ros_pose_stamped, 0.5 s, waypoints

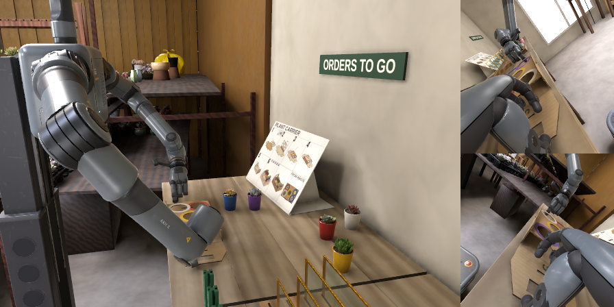R 356 -239 18, -2 25 -97, -2 97 25, 41, tips 18 6 115, 27 84 117, 6 44 75, -13 40 67. L 342 138 17, 1 -24 -97, -2 97 -24, 22, tips 18 -16 117, 26 -66 116, 6 -43 71, -13 -41 63. Base. Camera 285 -1101 540, 20 94 -26, 98 -21 -1
right_pose: {position: {x: 0.3561, y: -0.2394, z: 0.0181}, orientation: {x: 0.011, y: -0.992, z: -0.127, w: 0.009}}
right_gripper: {position: 0.0414}
right_thumb: {thumb_x: 0.0181, thumb_y: 0.0060, thumb_z: 0.1152}
right_index: {index_x: 0.0272, index_y: 0.0841, index_z: 0.1172}
right_middle: {middle_x: 0.0056, middle_y: 0.0436, middle_z: 0.0751}
right_ring: {ring_x: -0.0131, ring_y: 0.0402, ring_z: 0.0672}
left_pose: {position: {x: 0.3419, y: 0.1377, z: 0.0175}, orientation: {x: -0.011, y: 0.993, z: -0.121, w: 0.002}}
left_gripper: {position: 0.0222}
left_thumb: {thumb_x: 0.0176, thumb_y: -0.0160, thumb_z: 0.1173}
left_index: {index_x: 0.0255, index_y: -0.0661, index_z: 0.1155}
left_middle: {middle_x: 0.0056, middle_y: -0.0434, middle_z: 0.0712}
left_ring: {ring_x: -0.0132, ring_y: -0.0407, ring_z: 0.0631}
base: {forward: 0.0000, left: 0.0000, turn_left: 0.000}

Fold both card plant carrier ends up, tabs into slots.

right_pose: {position: {x: 0.3545, y: -0.2237, z: 0.0331}, orientation: {x: 0.014, y: -0.993, z: -0.115, w: 0.010}}
right_gripper: {position: 0.0280}
right_thumb: {thumb_x: 0.0165, thumb_y: 0.0113, thumb_z: 0.1157}
right_index: {index_x: 0.0274, index_y: 0.0840, index_z: 0.1171}
right_middle: {middle_x: 0.0056, middle_y: 0.0436, middle_z: 0.0744}
right_ring: {ring_x: -0.0131, ring_y: 0.0402, ring_z: 0.0675}
left_pose: {position: {x: 0.3436, y: 0.1220, z: 0.0375}, orientation: {x: -0.012, y: 0.994, z: -0.105, w: 0.003}}
left_gripper: {position: 0.0408}
left_thumb: {thumb_x: 0.0167, thumb_y: -0.0071, thumb_z: 0.1125}
left_index: {index_x: 0.0269, index_y: -0.0844, index_z: 0.1167}
left_middle: {middle_x: 0.0056, middle_y: -0.0434, middle_z: 0.0746}
left_ring: {ring_x: -0.0132, ring_y: -0.0406, ring_z: 0.0664}
base: {forward: -0.0001, left: 0.0000, turn_left: -0.001}
